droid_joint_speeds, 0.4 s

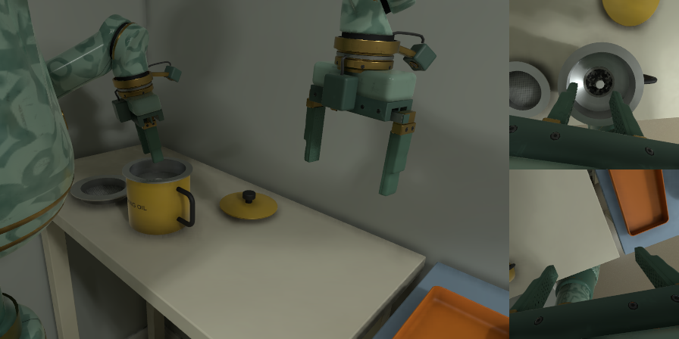R joints 88 48 -106 107 -123 88 -145, 417 -228 245, 0 0 -100, 0 -100 0, 110. L joints -2 4 -14 122 130 136 138, 339 182 151, 20 -2 -98, -10 -100 0, 46. Torso joints 535. Base. Camera 42 -514 417, 58 73 -37, 79 -61 6

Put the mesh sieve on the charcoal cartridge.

[0.00, 0.00, 0.00, -0.01, 0.00, 0.00, -0.01, 0.00, -0.31, 0.10, 0.61, 0.28, 0.13, 0.01, 0.11, 0.58, 0.000, 0.000, 0.000, 0.000]
